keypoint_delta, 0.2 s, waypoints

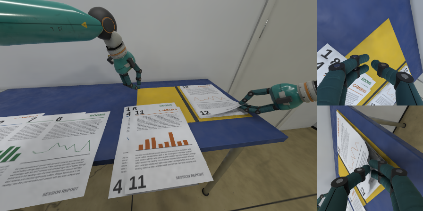R 361 250 368, -46 66 59, 42 75 -51, 0, tips 0 -7 147, 12 6 148, -12 6 148. L -98 196 450, 24 90 36, 48 -43 77, 3, tips 0 11 145, 12 -10 147, -12 -9 147. Base. Head 0 35. Camera 1040, 0 57 82, 100 0 0

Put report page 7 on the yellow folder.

R500500498498497502502503498t500497499i500504499m500504499 L501500501501498503497501496t500500500i500500501m500500500 B500500500
